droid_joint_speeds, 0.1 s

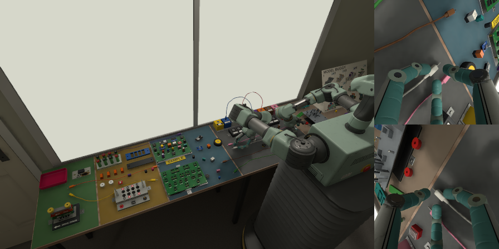R joints 82 23 -117 95 115 -127 34, 467 -265 33, -1 -66 -75, 0 75 -66, 26, tips 0 -21 147, 18 11 146, -18 11 147. L joints 84 12 -121 90 120 -123 36, 468 196 34, 0 66 -75, -1 75 66, 25, tips 0 20 146, 18 -10 147, -18 -10 147. Torso joints 428. Base. Camera -338 821 1099, 70 -25 -67, -35 -94 -2

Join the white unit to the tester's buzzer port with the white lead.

[-0.10, -0.01, 0.03, -0.10, -0.12, 0.05, -0.08, 0.81, 0.000, 0.000, 0.000, 0.000, 0.000, 0.000, 0.000, 0.000, 0.000, -0.09, -0.02, -0.01, -0.09, -0.08, 0.03, -0.05, 0.82, 0.000, 0.000, 0.000, 0.000, 0.000, 0.000, 0.000, 0.000, 0.000, 0.000, 0.000, 0.000, 0.00]
